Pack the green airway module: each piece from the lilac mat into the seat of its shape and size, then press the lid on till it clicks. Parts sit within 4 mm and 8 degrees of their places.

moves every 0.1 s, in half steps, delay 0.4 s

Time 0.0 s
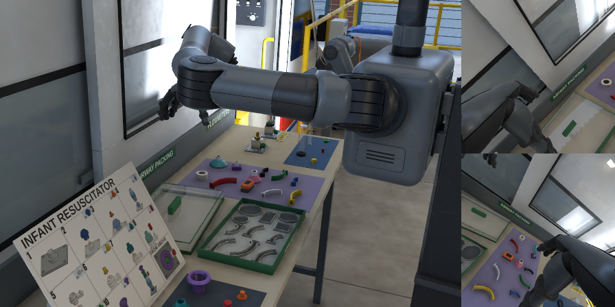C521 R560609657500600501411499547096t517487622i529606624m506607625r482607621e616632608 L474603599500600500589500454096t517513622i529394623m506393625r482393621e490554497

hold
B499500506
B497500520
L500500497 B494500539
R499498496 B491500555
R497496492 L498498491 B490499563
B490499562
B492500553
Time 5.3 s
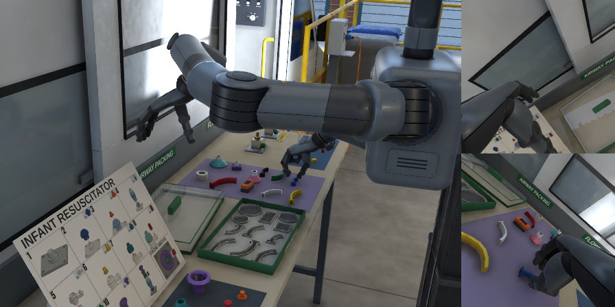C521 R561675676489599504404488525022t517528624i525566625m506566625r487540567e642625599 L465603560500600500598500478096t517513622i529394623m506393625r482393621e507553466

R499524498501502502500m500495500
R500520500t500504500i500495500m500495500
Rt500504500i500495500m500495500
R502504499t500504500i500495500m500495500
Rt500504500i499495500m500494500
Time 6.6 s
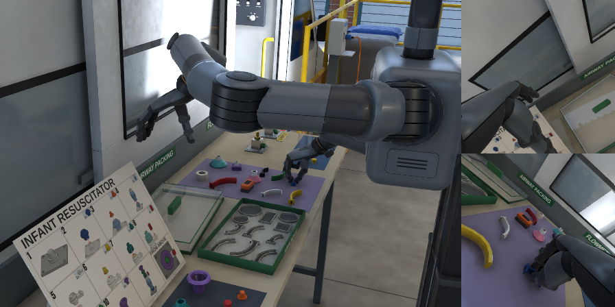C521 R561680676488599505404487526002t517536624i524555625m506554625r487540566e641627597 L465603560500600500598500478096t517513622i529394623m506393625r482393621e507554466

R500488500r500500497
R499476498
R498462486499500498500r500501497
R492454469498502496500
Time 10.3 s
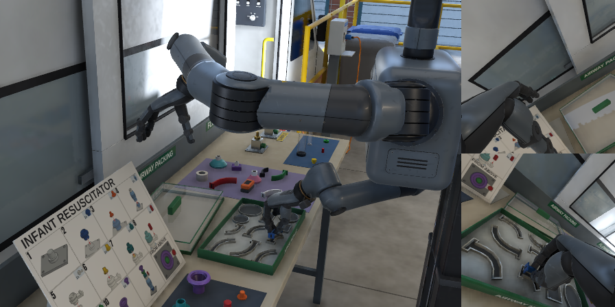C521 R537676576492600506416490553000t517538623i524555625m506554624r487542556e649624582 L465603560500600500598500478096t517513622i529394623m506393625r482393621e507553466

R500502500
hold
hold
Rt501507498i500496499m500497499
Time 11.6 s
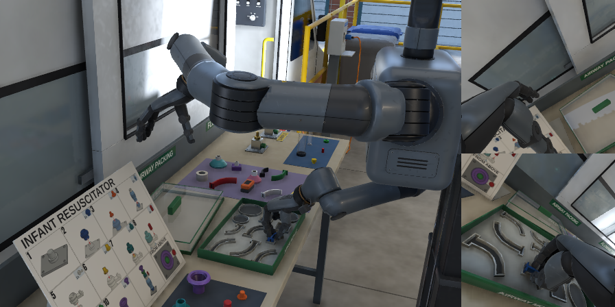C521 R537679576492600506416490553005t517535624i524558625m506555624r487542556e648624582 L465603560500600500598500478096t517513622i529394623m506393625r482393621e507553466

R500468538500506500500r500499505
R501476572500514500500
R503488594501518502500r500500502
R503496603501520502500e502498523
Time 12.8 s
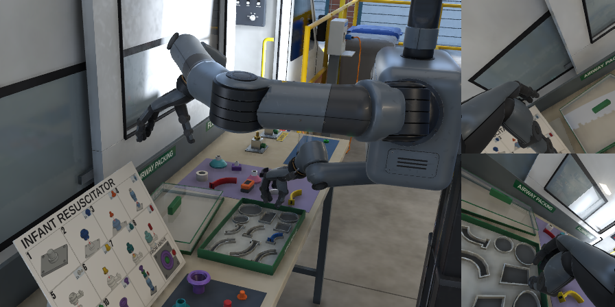C521 R538671615493599508431489572023t517527624i525567625m506567625r487540567e649624588 L465603560500600500598500478096t517513622i529394623m506393625r482393621e507553466

R502502588503516501500e478508524
R501508568503512501500e480506518
R501514544502508499500e485504511
R501518521502506499500
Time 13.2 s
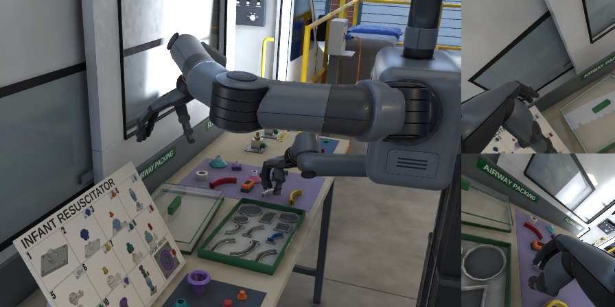C521 R539671638493599510443488581023t517527624i525567625m506567625r487540567e645625594 L465603560500600500598500478096t517513622i529394623m506393625r482393621e507554466

R500512509
hold
hold
hold
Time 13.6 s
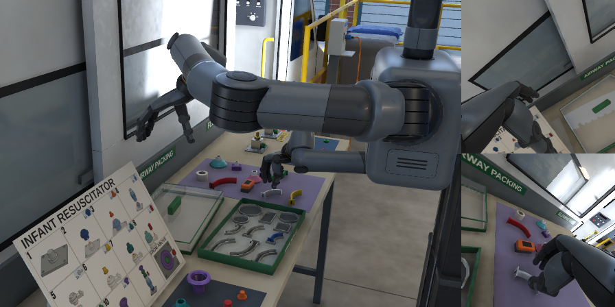C521 R539673651494599511450487585023t517527624i525567625m506567625r487540567e641627598 L465603560500600500598500478096t517513622i529394623m506393625r482393621e507554466

hold
R501516497t500505500i499494500m500495500
R503530496498500501500
R503530496t500505500i499494500m500495500
R502522499t500505500i499494500m500494500
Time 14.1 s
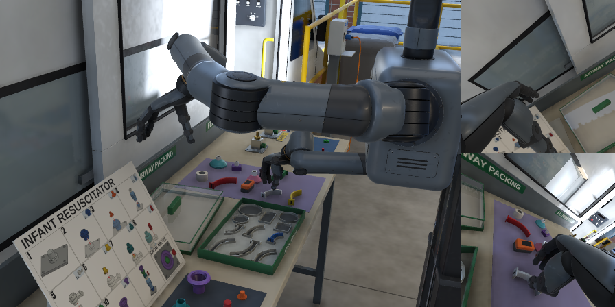C521 R539674652494599512451487586023t517527624i525567625m506567625r487540567e640627598 L465603560500600500598500478096t517513622i529394623m506393625r482393621e507554466

Rt500504500i499494500m500495500
R500504500t500504500i499494500m500494500
Rt500505500i499494500m500494500
Rt500500499i500498500m500494500
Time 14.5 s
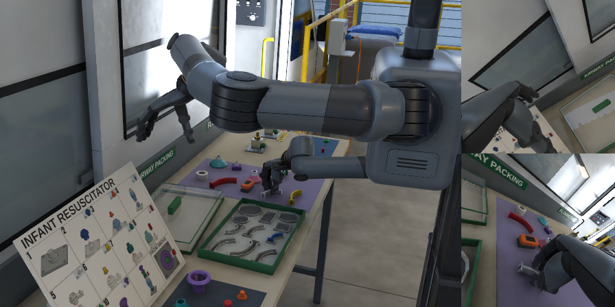C521 R539679651493599511451487586012t517532624i525560625m506561625r487540567e640627597 L465603560500600500598500478096t517513622i529394623m506393625r482393621e507554466

Rt501504498i500496498m500498498
Rt501511496i500494497m500497497r500500498
Rt502518494i499492496m500496496r500500497
hold
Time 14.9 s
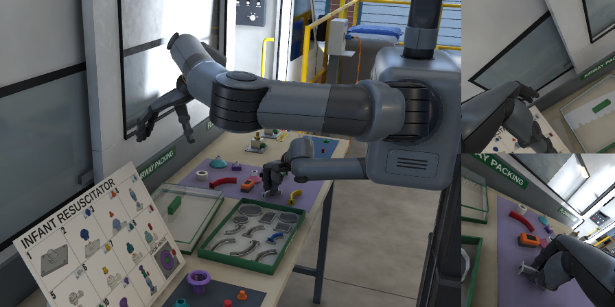C521 R539680651493599511451487586004t517535624i524555626m506555625r487540567e640627597 L465603560500600500598500478096t517513622i529394623m506393625r482393621e507554466

Ri499491497r500500497
Rt502515495m500494497r500500497
R500498500
R500492500i499490496r500500497
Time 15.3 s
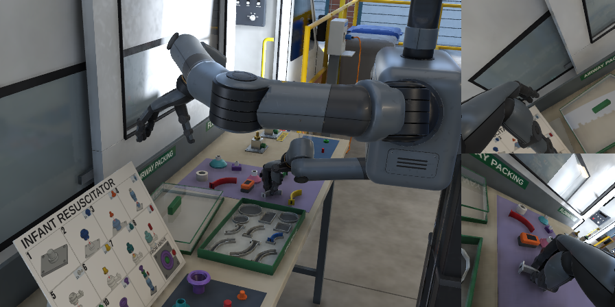C521 R539680651493599511451487586002t517537623i524554625m506555624r487540565e640627597 L465603560500600500598500478096t517513622i529394623m506393625r482393621e507554466

R500486500
R500484500
R500484500r500501497
hold
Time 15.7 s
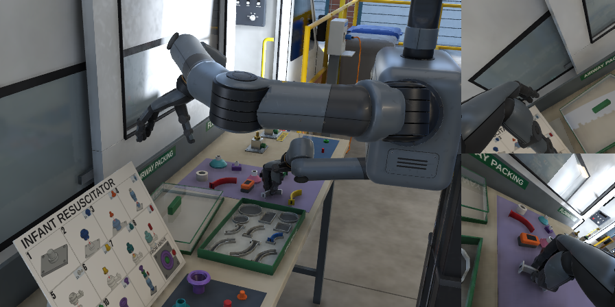C521 R539680651493599511451487586001t517537623i524555625m506555624r487540561e640627597 L465603560500600500598500478096t517513622i529394623m506393625r482393621e507554466

hold
hold
R497478488500498500500m500494498r500501499
R493458472500494500500
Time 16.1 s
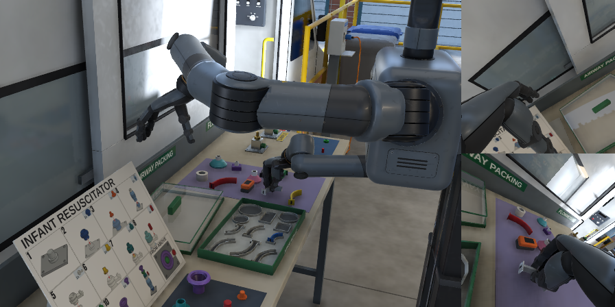C521 R539676651493599511451487586001t517537623i524554625m506555624r487541558e640627597 L465603560500600500598500478096t517513622i529394623m506393625r482393621e507554466

R487462444500490500500e507496497
R479476419500486500500e505500491
R474488404498484501500e500504482
R473498402498484501500e499506479
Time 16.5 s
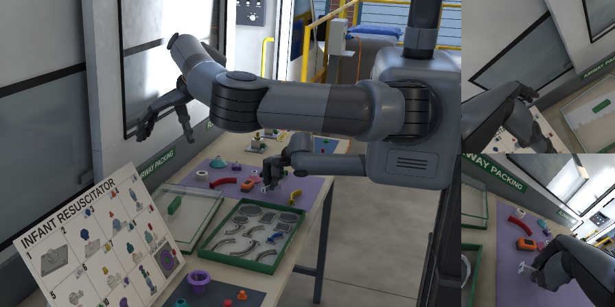C521 R539673650493599511450487585001t517537623i524554625m506555624r487542557e640627597 L465603560500600500598500478096t517513622i529394623m506393625r482393621e507554466

R472502400498482501500e494506478
R474502399497482499500e492506479
R474500399497482499500e489506481
R473500402498482501500e487508482
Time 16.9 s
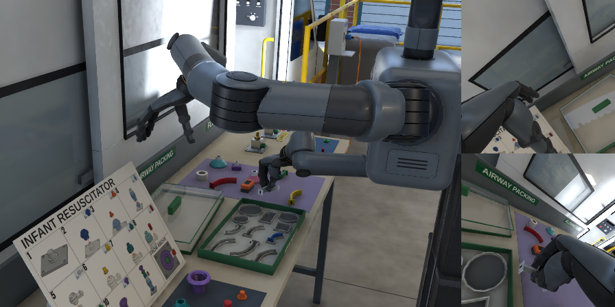C521 R534669632492599510441487580001t517537623i524554625m506554624r486542556e642627595 L465603560500600500598500478096t517513622i529394623m506393625r482393621e507554466

R473502402498482501500e484510481
R475502406498484501500e482510482
R478504417498486501500e482508495
R482508435498488501500e482506509
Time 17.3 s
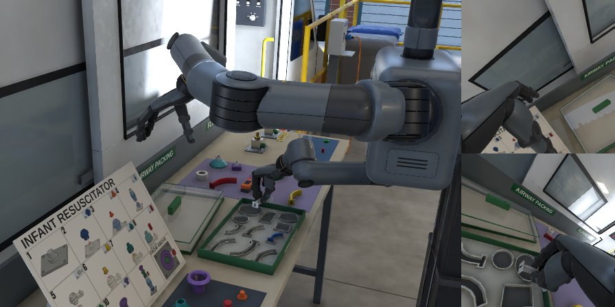C521 R528669611491599508431488572001t517537623i524554625m506554624r486542556e640628590 L465603560500600500598500478096t517513622i529394623m506393625r482393621e507553466

R489514459497492499500e487504515
R494516478e492502515
R500512491e497500512
Re501500506
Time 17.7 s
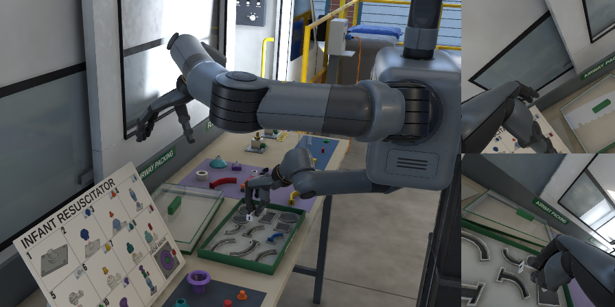C521 R523670592490599506424488564001t517537623i524554625m506554624r486542556e636630587 L465603559500600500598500478096t517513622i529394623m506393625r482393621e507554466

R500500500
hold
hold
R500510500498498501500
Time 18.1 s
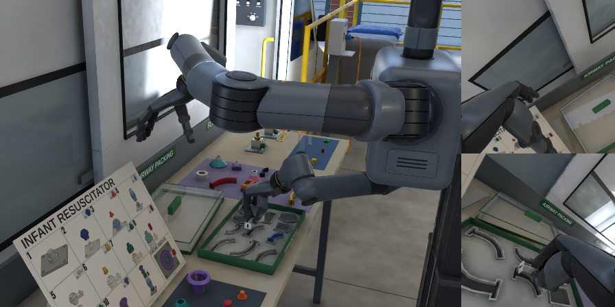C521 R522673587490599505422489562001t517537623i524554625m506554624r486542556e634631590 L465603560500600500598500478096t517513622i529394623m506393625r482393621e507553466

R500518500498496501500
R501522502
R500518500
R500514500
R500510500
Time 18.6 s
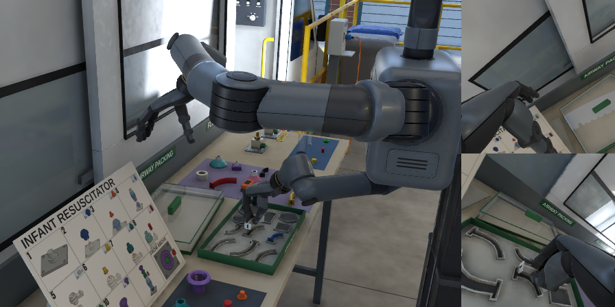C521 R522674587490599504422489562001t517537623i524554625m506554624r486542556e634631590 L465603560500600500598500478096t517513622i529394623m506393625r482393621e507554466

R500506500
hold
hold
Rt501507498i500495498m500497499
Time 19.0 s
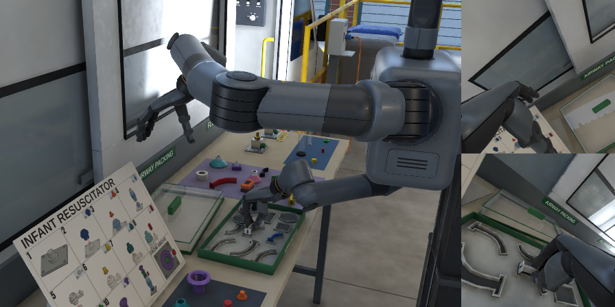C521 R522678587490599504421490561001t517537623i524554625m506554624r486542556e634631591 L465603560500600500598500478096t517513622i529394623m506393625r482393621e507554466

R500502500t500499500i500499500m500499500
Ri500501500m500501500
Rt500499500i500502500m500502500
Rt500499500i500503500m500503500
Rt500498500i500503500m500504501
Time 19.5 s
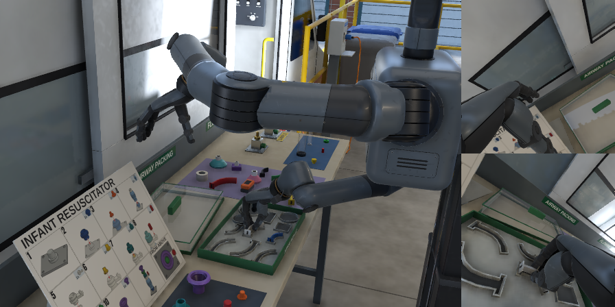C521 R522678587490599504421489561002t517536623i524554625m506554624r486542556e634631591 L465603560500600500598500478096t517513622i529394623m506393625r482393621e507554466

R500498500t500491500i501510500m500512501r500499504
R500492500i501510500m500514501r500498506
R500478500t500495500m500509500r500498508
R504468505m500502500
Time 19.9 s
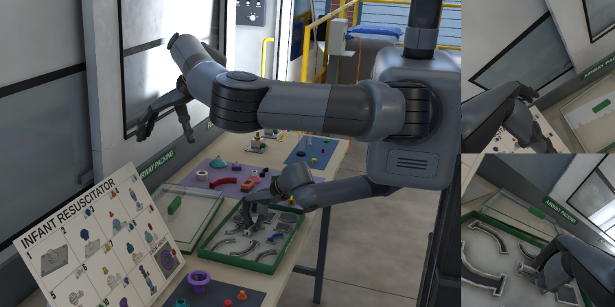C521 R522679587490599504421490561006t516534624i524557625m506555624r486542556e634631591 L465603560500600500598500478096t517513622i529394623m506393625r482393621e507554466

R517468527502498499500r500500504
R532474553
R544486574r500500502
R549494585502498499500e557462546
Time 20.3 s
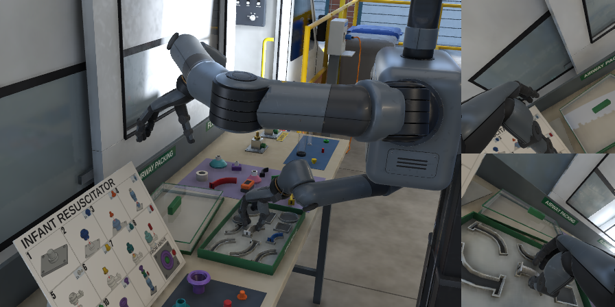C521 R522677587490599504421490561025t516526624i525566625m506568625r487540562e634631590 L465603560500600500598500478096t517513622i529394623m506393625r482393621e507554466

R553498588503496501500 L501500502
R552500586503496501500
R552500586502496499500
R549498585
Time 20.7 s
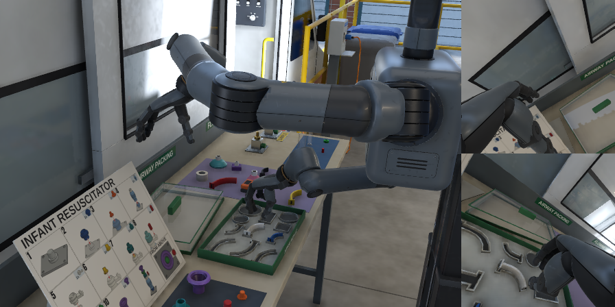C521 R528671597490599504420489560025t516526624i525567625m506567625r487540566e641627595 L465603559500600500598500478096t517513622i529394623m506393625r482393621e507554466

R552500586502498499500e545446534
R552500586503498501500e542442533
R549498585503496501500
R549498583
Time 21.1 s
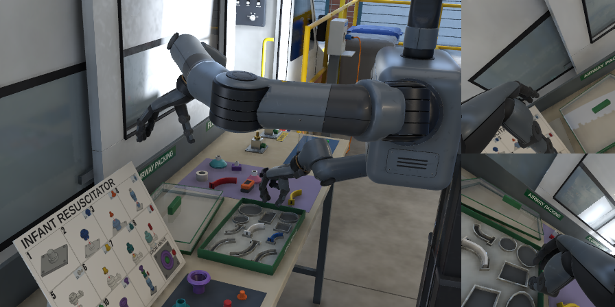C521 R539671616490599505418488557024t516526624i525567625m506567625r487540567e653617604 L465603560500600500598500478096t517513622i529394623m506393625r482393621e507554466

R542504571502498499500
R532508553
R521514534
R510518517
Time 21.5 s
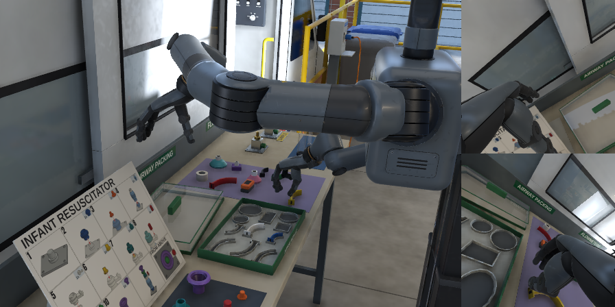C521 R550670634489599506417487555024t516526624i525567625m506567625r487540567e662605611 L465603560500600500598500478096t517513622i529394623m506393625r482393621e507554466

R505512506
hold
hold
R500500500
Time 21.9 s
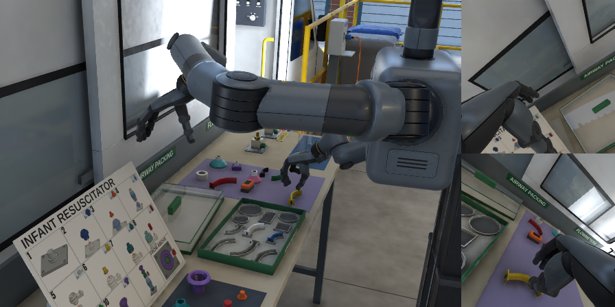C521 R557672646489599507416487554024t516526624i525567625m506567625r487540567e665598614 L465603560500600500598500478096t517513622i529394623m506393625r482393621e507554466

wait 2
R500516500t500505500i499493499m500495500
R503532501503500501500
R502532499t500505500i499493500m500494500
R499522498t500505500i500495500m500494500
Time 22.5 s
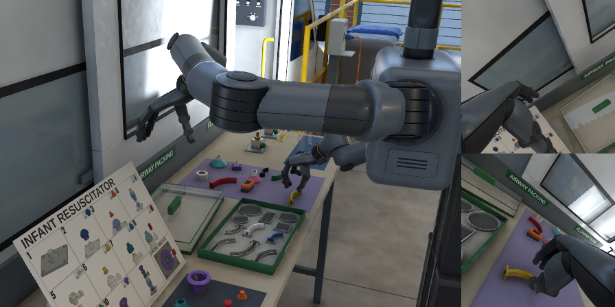C521 R557673647489599507417487554024t516526624i525567625m506567625r487540567e665599613 L465603560500600500598500478096t517513622i529394623m506393625r482393621e507554466

R500510500t500504500i500495500m500494500
Rt500504500i499494500m500494500
Rt500505500i499495500m500494500
R500500500t501500500i500499500m500494500
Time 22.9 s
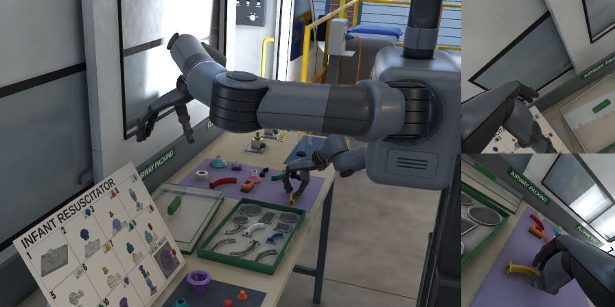C521 R558678647489599508417486554014t517531624i525561625m506562625r487540567e664602611 L465603560500600500598500478096t517513622i529394623m506393625r482393621e507554466

Rt501506498i500497498m500497498r500500499
Rt502513495i500494497m500496496r500500497
Rt502518494i499492497m500495496
Rr500500497
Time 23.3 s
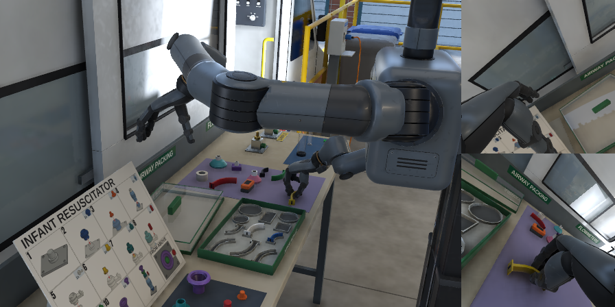C521 R558679647489599508417486554005t516534624i524556625m506556625r487540567e664603610 L465603560500600500598500478096t517513622i529394623m506393625r482393621e507554466

Rt501515495m500493497r500500497
Ri499491497r500500497
R500498500r500500497
R500488500
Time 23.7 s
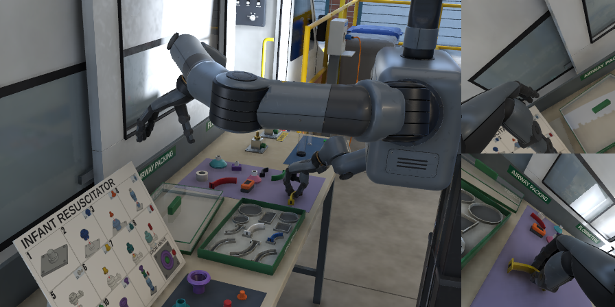C521 R558679647489599508417486554003t517536623i524556625m506555624r487540564e664603610 L465603560500600500598500478096t517513622i529394623m506393625r482393621e507554466

R498474496r500500497
R489460485
R478454468499502498500e499492512
R459464442499506498500r500501499e484522499
